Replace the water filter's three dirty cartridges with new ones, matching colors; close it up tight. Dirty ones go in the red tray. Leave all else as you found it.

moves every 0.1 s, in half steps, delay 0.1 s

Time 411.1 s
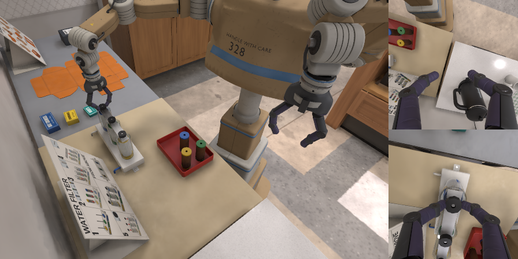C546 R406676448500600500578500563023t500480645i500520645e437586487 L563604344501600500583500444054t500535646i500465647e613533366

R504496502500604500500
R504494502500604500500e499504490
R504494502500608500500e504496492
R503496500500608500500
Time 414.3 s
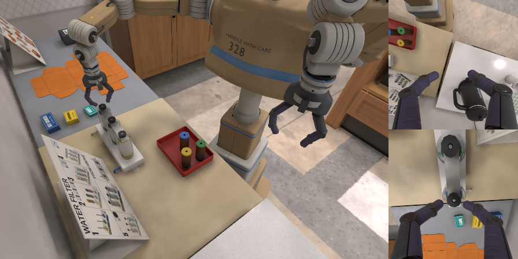C546 R407668448500600500414499449036t500473646i500526647e437582489 L562604344501600500583500444054t500535646i500465647e613533366

R577444511e503456534
R583450511e504462533
R578460512e505470522
R559470508
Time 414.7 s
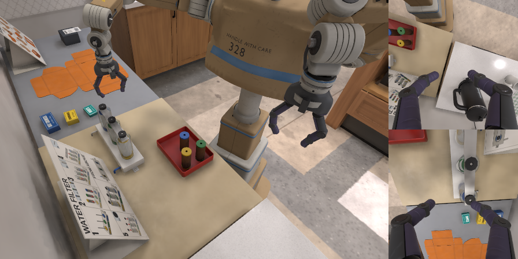C546 R422657450499600499414499449068t500457646i500542647e438572498 L563604344501600500583500444054t500535646i500465647e613533366

R538482505
R518490503
hold
hold
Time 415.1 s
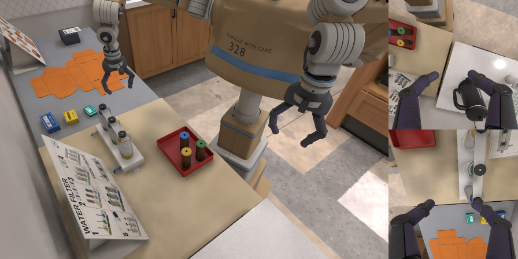C546 R429654451500600500414500449069t500457646i500542646e438569501 L563604344501600500583500444054t500535646i500465647e613533366

hold
hold
hold
hold
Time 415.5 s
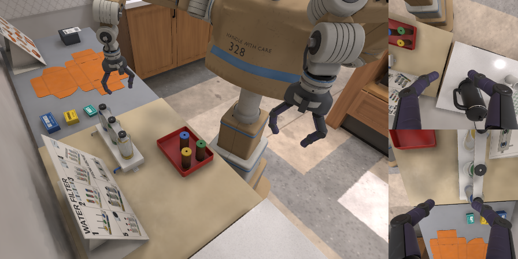C546 R429654451500600500414500449069t500457646i500543646e438569501 L563604344501600500583500444054t500535646i500465647e613533366

hold
hold
hold
hold
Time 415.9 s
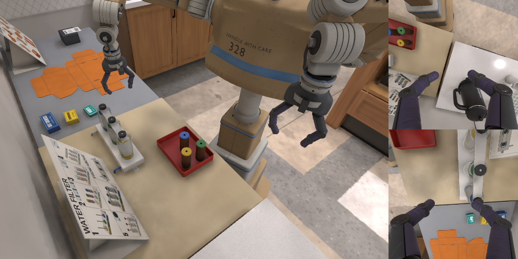C546 R429654451500600500414500449069t500457646i500543646e438569501 L563604344501600500583500444054t500535646i500465647e613533366

done
